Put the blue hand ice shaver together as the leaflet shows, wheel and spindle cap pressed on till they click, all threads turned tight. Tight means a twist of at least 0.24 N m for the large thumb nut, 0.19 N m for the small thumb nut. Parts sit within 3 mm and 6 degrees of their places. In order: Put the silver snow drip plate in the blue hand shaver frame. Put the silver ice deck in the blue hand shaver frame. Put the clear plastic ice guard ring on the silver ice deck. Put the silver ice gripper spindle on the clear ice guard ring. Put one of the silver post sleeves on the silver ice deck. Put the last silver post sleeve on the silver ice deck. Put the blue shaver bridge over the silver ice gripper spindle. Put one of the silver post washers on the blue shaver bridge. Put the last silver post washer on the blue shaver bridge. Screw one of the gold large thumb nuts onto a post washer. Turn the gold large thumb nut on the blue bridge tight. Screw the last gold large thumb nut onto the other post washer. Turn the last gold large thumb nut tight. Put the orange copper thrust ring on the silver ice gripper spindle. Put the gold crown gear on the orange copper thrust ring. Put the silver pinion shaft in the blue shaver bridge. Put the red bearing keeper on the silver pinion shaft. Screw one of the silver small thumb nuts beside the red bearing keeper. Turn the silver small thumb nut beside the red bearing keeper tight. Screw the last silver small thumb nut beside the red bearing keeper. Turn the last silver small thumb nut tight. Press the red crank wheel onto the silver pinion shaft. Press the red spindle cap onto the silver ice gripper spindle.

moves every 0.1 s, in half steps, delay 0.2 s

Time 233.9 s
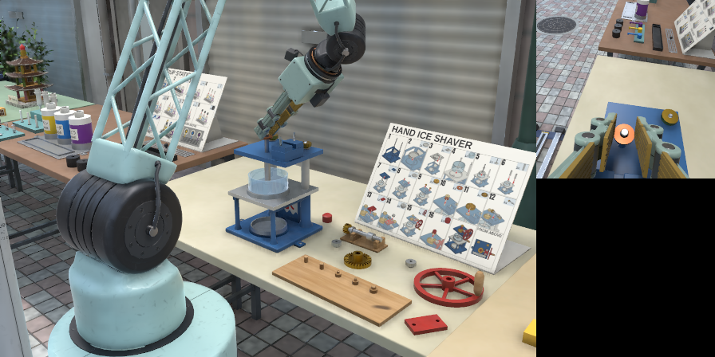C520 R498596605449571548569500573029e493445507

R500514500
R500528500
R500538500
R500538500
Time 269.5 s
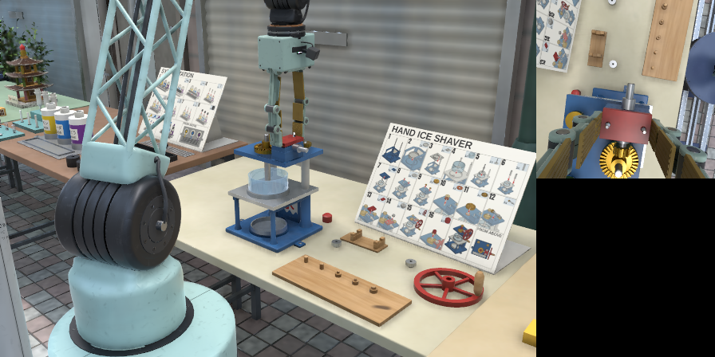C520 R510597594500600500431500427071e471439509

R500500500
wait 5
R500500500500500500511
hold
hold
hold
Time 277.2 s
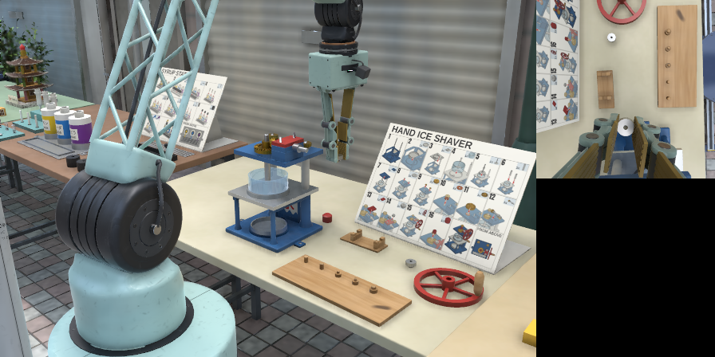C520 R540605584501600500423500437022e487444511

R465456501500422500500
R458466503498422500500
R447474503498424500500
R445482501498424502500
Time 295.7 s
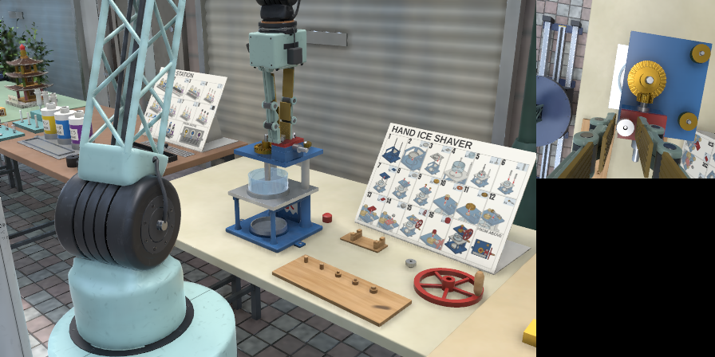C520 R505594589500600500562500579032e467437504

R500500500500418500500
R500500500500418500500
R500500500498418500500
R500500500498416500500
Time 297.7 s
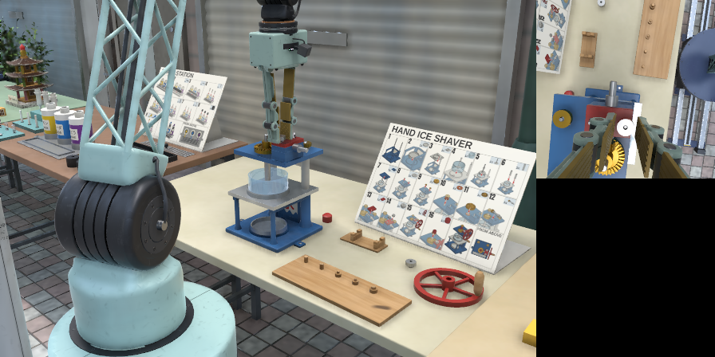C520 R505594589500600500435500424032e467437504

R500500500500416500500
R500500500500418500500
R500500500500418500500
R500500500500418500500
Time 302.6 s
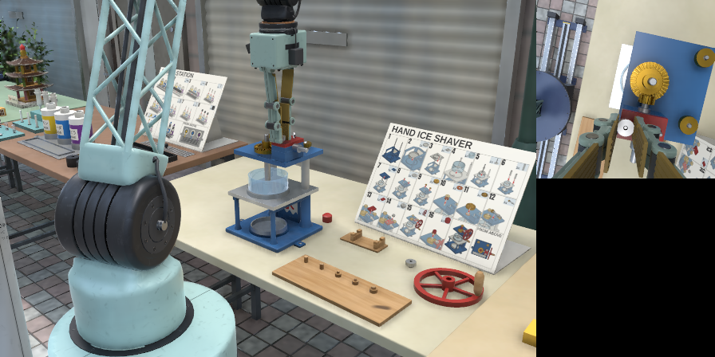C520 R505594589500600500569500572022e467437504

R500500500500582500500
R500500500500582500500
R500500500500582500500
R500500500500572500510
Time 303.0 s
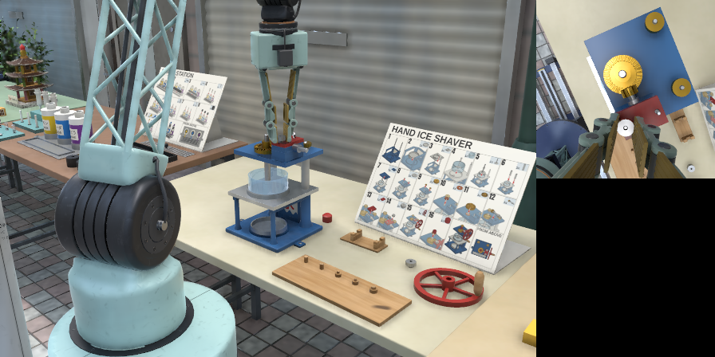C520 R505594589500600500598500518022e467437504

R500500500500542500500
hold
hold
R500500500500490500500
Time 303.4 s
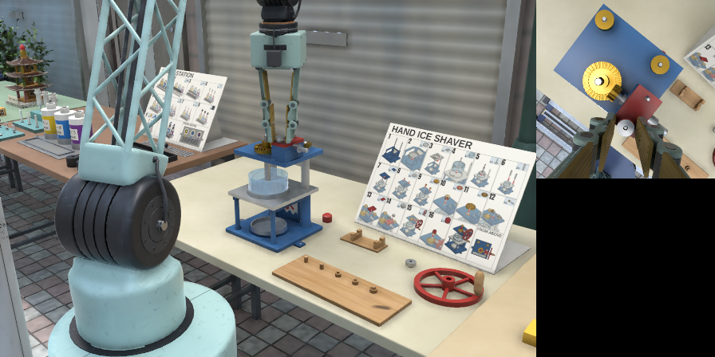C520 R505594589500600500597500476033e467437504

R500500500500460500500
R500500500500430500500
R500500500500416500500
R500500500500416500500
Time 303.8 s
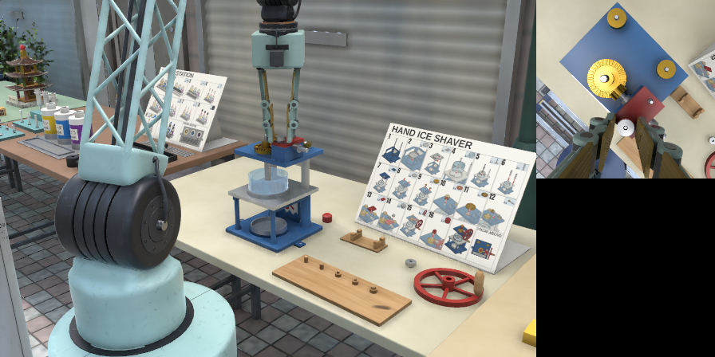C520 R505594589500600500600500496033e467437504

R500500500500418500500
R500500500500418500500
R500500500500416500500
R500500500500416500500
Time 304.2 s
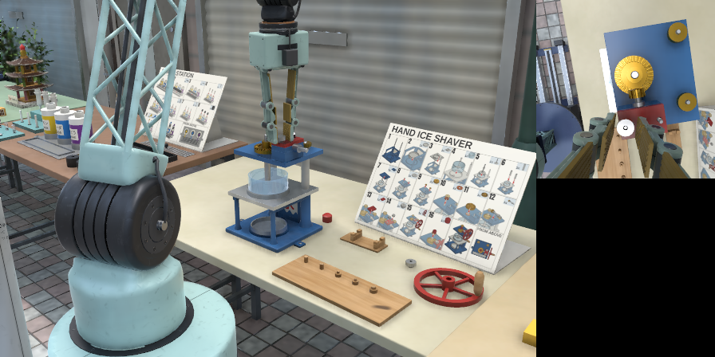C520 R505594589500600500583500555033e467437504

R500500500500418500500
R500500500500418500500
R500500500500418500500
R500500500500418500500
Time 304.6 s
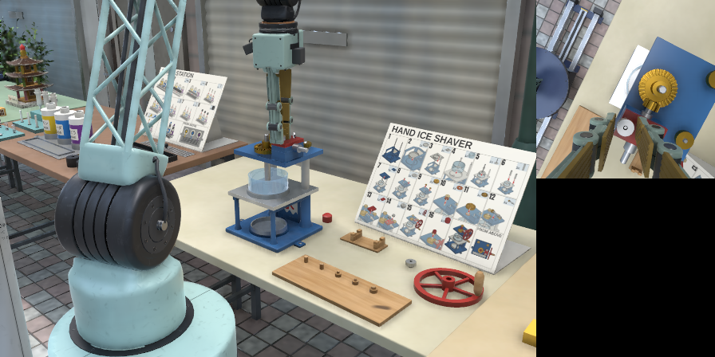C520 R505594589500600500536500593033e467437504

R500500500500418500500
R500500500500416500500
R500500500500416500500
R500500500500418500500
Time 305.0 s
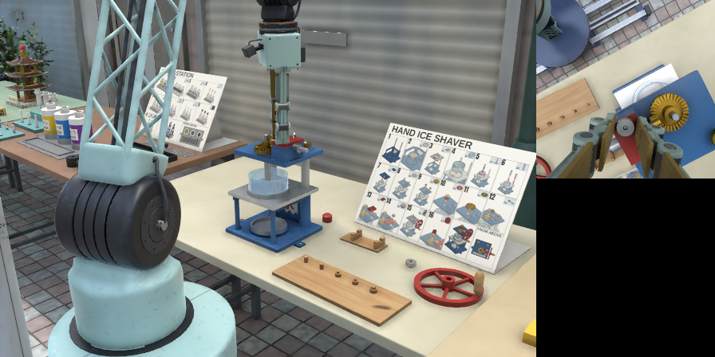C520 R505594589500600500475500597033e467437504

R500500500500418500500
R500500500500418500500
R500500500500418500500
R500500500500418500500
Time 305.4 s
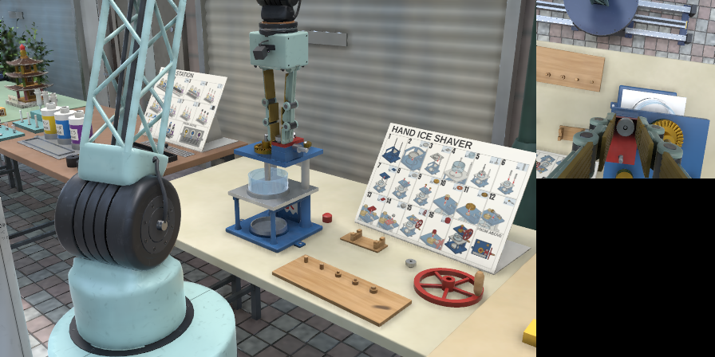C520 R505594589500600500423500564033e467437504

R500500500500418500500
R500500500500416500500
R500500500500416500500
R500500500500418500500
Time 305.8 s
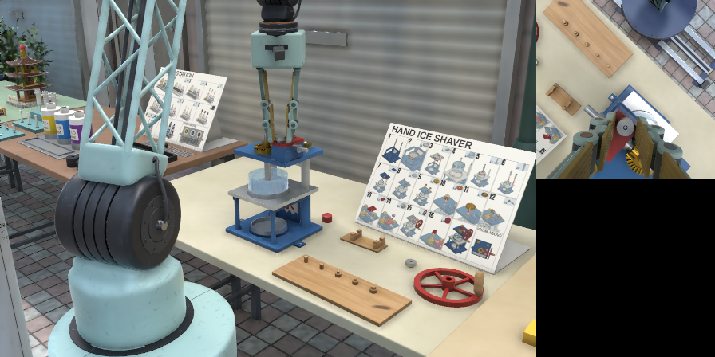C520 R505594589500600500400500507033e467437504

R500500500500418500500
R500500500500418500500
R500500500500418500500
R500500500500418500500
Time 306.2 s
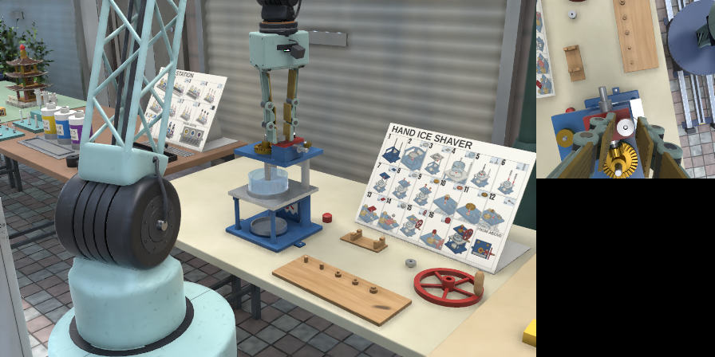C520 R505594589500600500415500448033e467437504

R500500500500418500500
R500500500500416500500
R500500500500416500500
R500500500500418500500
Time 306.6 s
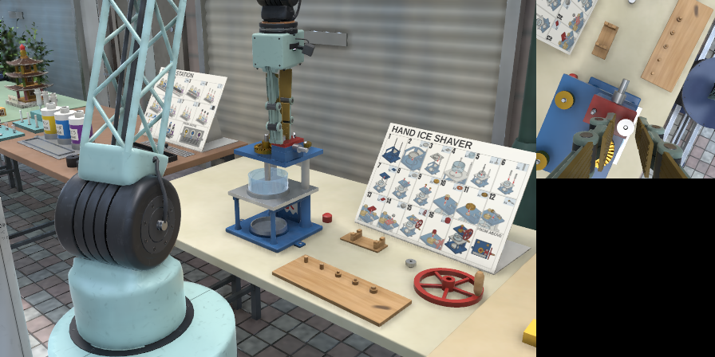C520 R505594589500600500461500408033e467437504

R500500500500418500500
R500500500500418500500
R500500500500418500500
R500500500502418500500
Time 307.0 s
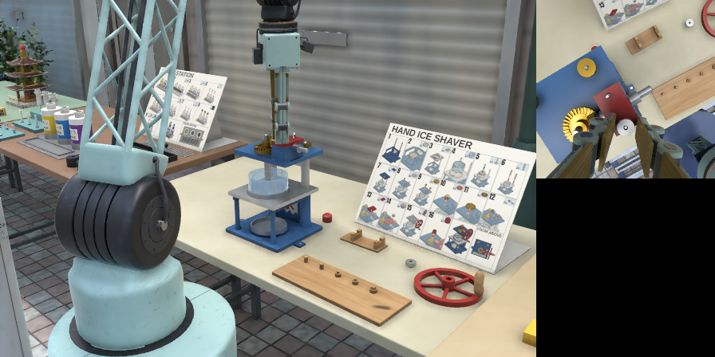C520 R505594589500600499522499402033e467437505

R500500500502416500500
R500500500500432500482
R500500500500466500500
R500500500500492500500
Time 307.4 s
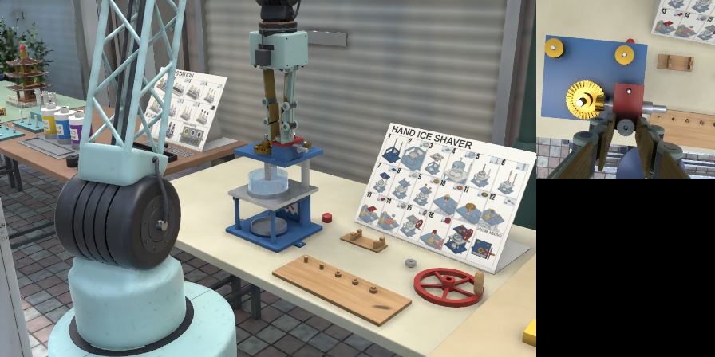C520 R505594589500600500574500433033e467437504

hold
hold
hold
hold
hold
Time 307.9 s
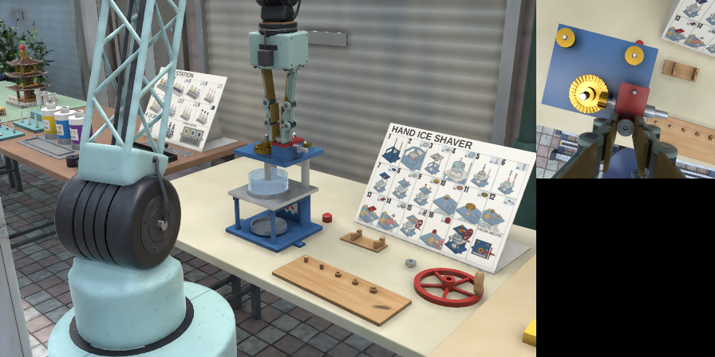C520 R505595589500600500579500439024e467437504

R500500500500534500500
R500500500500568500500
R500500500500584500500
R500500500500584500500
R500500500500582500500
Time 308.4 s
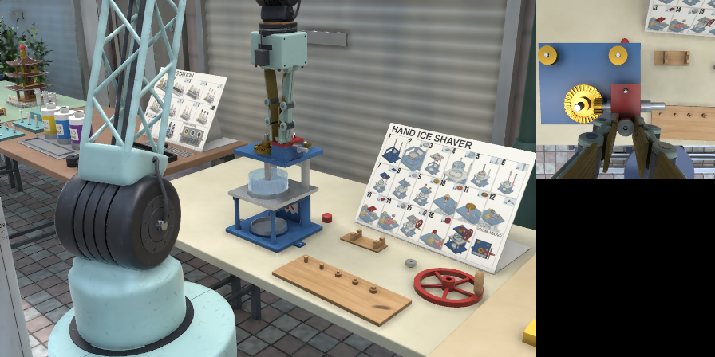C520 R505595589500600500556500417024e467437504

R500500500500582500500
R500500500500582500500
R500500500500584500500
R500500500500584500500
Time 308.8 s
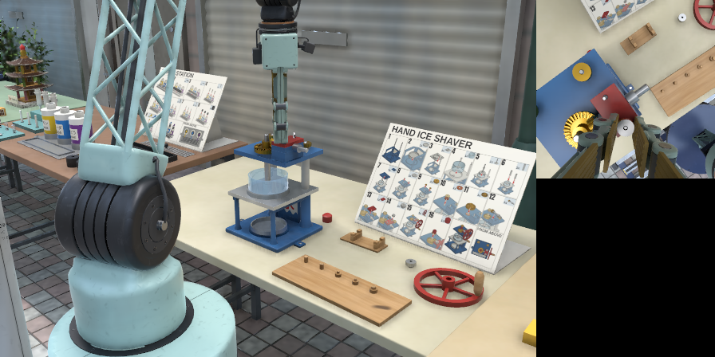C520 R505595589500600500497500400024e467437504

R500500500500582500500
R500500500500582500500
R500500500500582500500
R500500500500582500500
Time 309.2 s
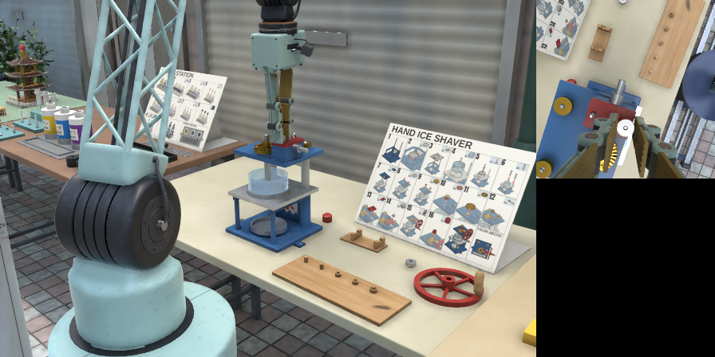C520 R505595589500600500439500420024e467437504

R500500500500584500500
R500500500500584500500
R500500500500582500500
R500500500500582500500
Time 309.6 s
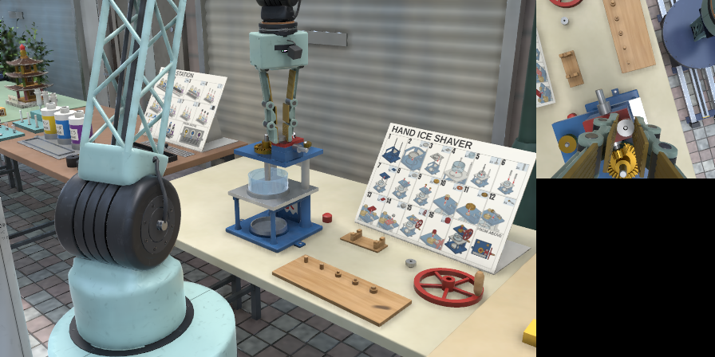C520 R505595589500600500404500471024e467437504

R500500500500584500500
R500500500500584500500
R500500500500582500500
R500500500500582500500
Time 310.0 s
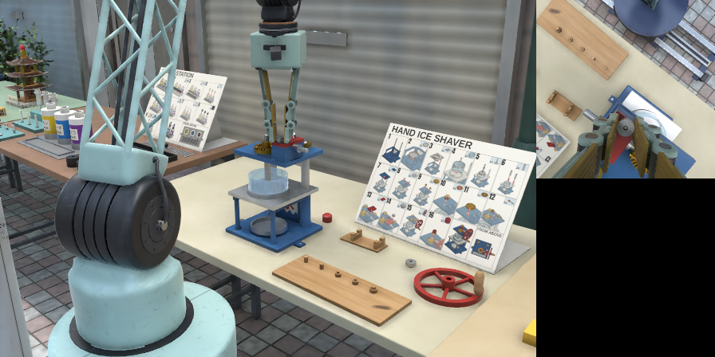C520 R505595589500600500405500532023e467437505

R500500500500582500500
R500500500500582500500
R500500500500584500500
R500500500500584500500
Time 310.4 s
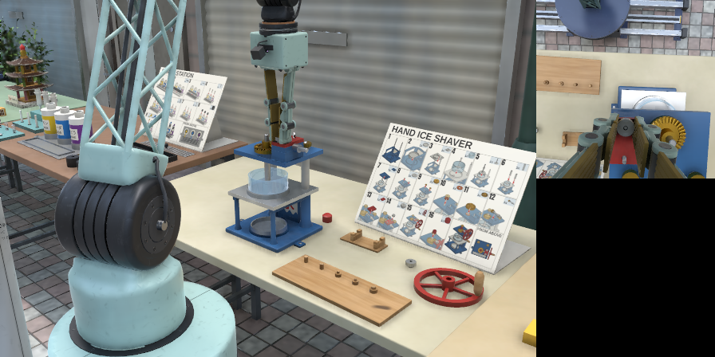C520 R505595589500600500441500581023e467437505

R500500500500582500500
R500500500500582500500
R500500500500584500500
R500500500500584500500
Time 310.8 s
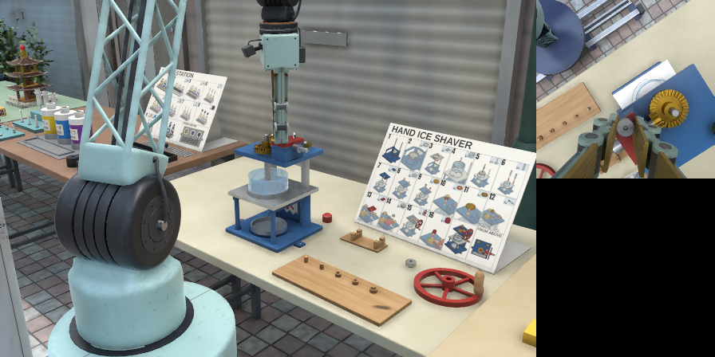C520 R505595589500600500507500600023e467437504

R500500500500582500500
R500500500500582500500
R500500500500582500500
R500500500500582500500
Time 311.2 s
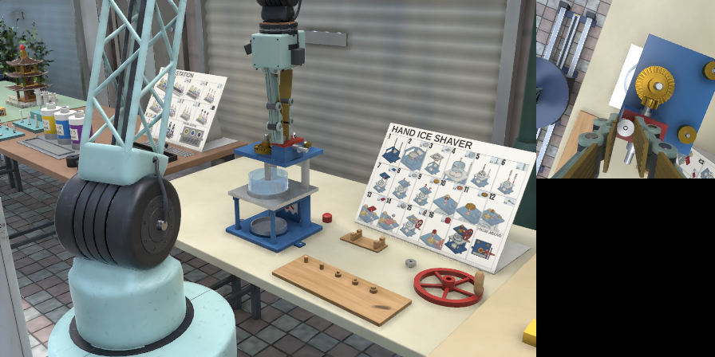C520 R505595589500600500558500582023e467437504

R500500500500582500500
R500500500500584500500
R500500500500584500500
R500500500500582500500
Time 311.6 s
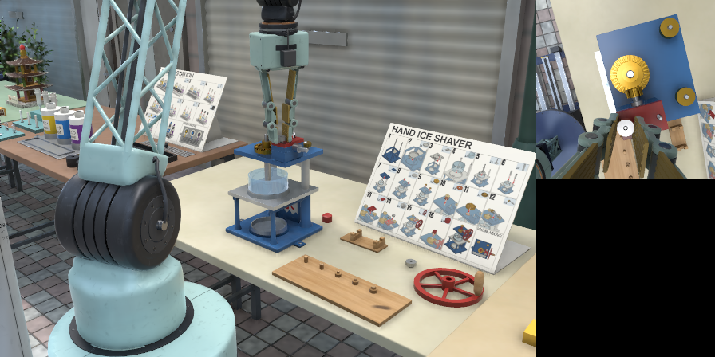C520 R505595589500600500594500533023e467437504

R500500500500572500510
R500500500500542500508
hold
hold
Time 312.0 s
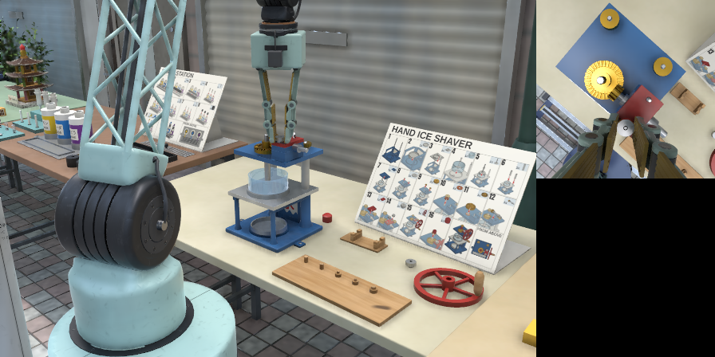C520 R505595589500600500598500478024e467437504

R500500500500488500500
R500500500500460500500
R500500500500432500500
R500500500500420500500
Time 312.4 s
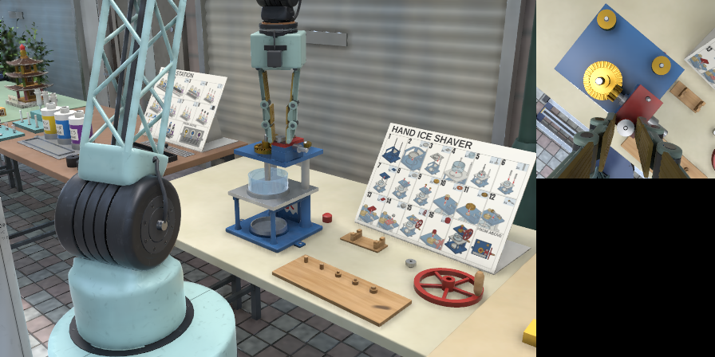C520 R505595589500600500598500483032e467437504

R500500500500418500500
R500500500500420500500
R500500500500420500500
R500500500500420500500
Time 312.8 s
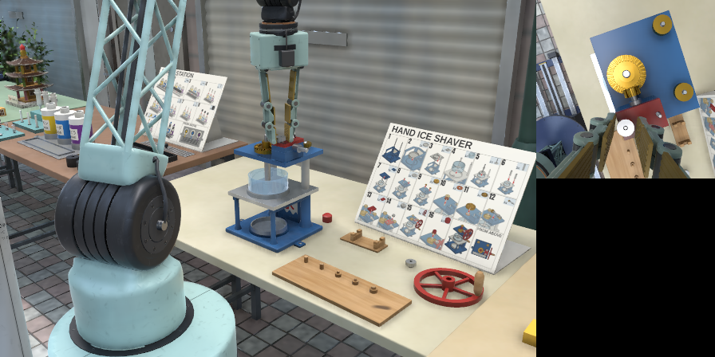C520 R505595589500600500588500547032e467437504

R500500500500420500500
R500500500500420500500
R500500500500418500500
R500500500500418500500
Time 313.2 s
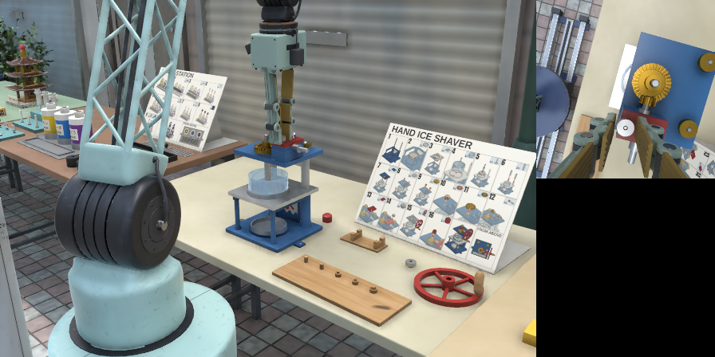C520 R505595589500600500553500585032e467437504

R500500500500420500500
R500500500500420500500
R500500500500420500500
R500500500500420500500
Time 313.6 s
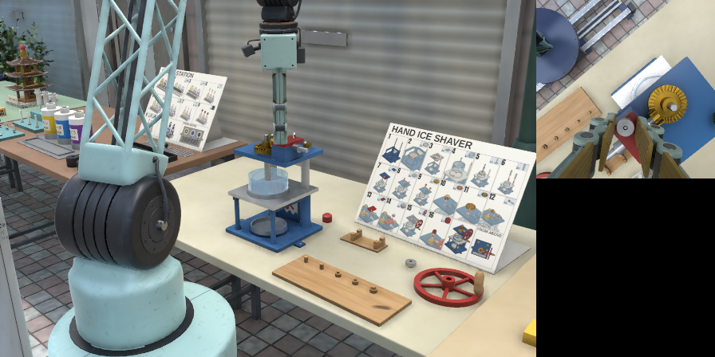C520 R505595589500600500495500600032e467437504

R500502500500420500500
R500500500500420500500
R500500500500420500500
R500500500500420500500
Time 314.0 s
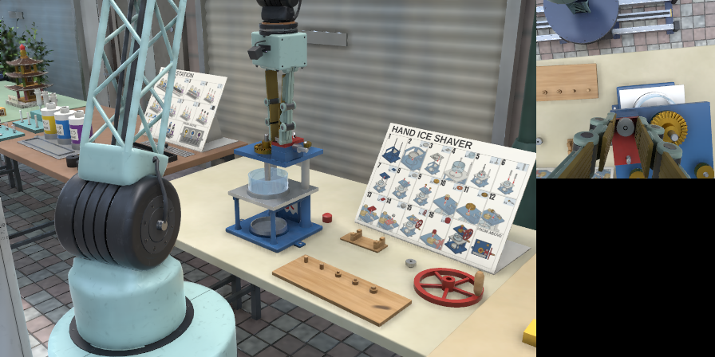C520 R505595589500600500439500579032e467437505

R500500500500418500500
R500500500500418500500
R500500500500418500500
R500500500500416500500
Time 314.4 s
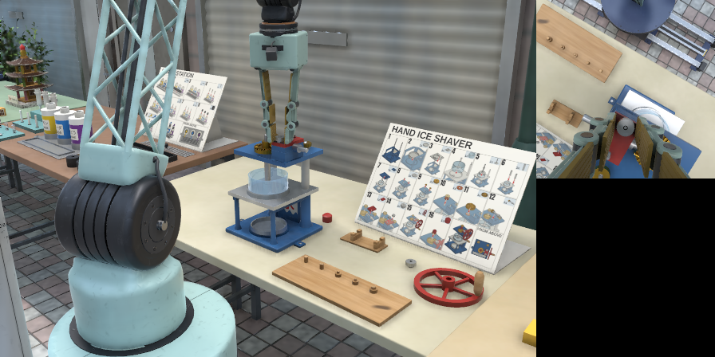C520 R505595589500600500405500530032e467437505

R500500500500416500500
R500500500500416500500
R500500500500418500500
R500500500500418500500
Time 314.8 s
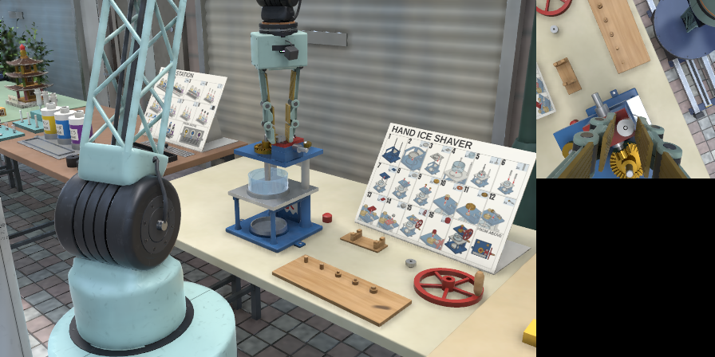C520 R505595589500600500405500469032e467437505

R500500500500416500500
R500500500500416500500
R500500500500418500482
R500500500500444500500
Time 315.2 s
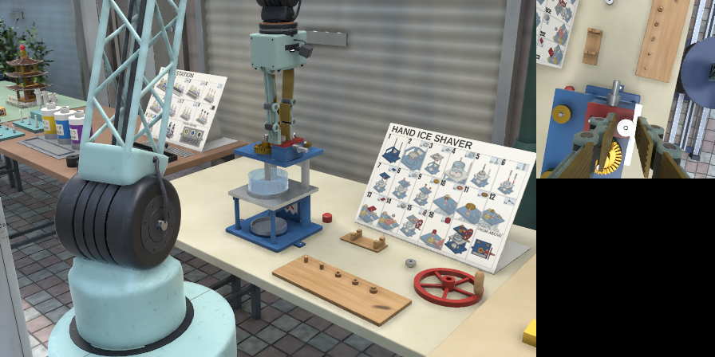C520 R505595589500600500442500419032e467437505

hold
hold
hold
hold
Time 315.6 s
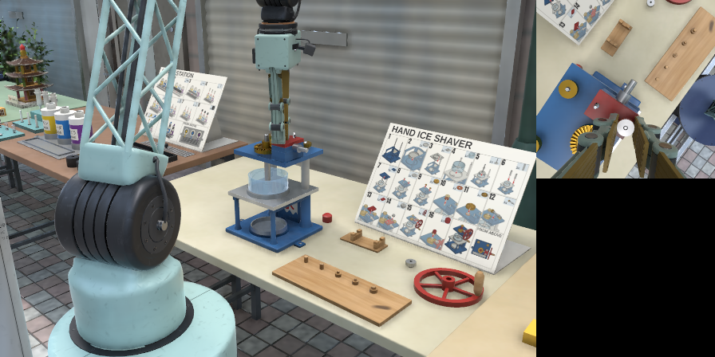C520 R505595589500600499471499404024e467437505

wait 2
R500500500500534500500
R500500500502568500500
R500500500500582500500
R500500500500582500500
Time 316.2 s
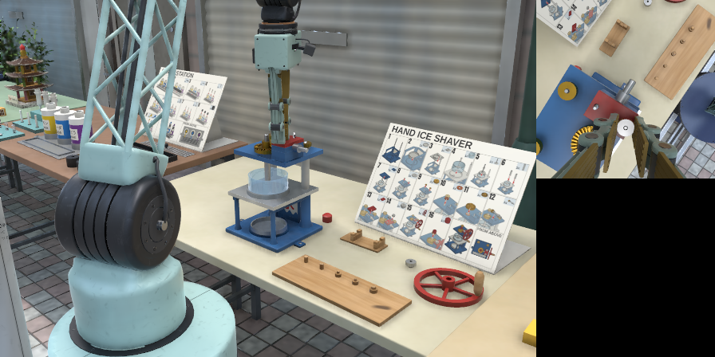C520 R505595589500600499462499408023e467437505

R500500500500584500500
R500500500500584500500
R500500500500582500500
R500500500500582500500
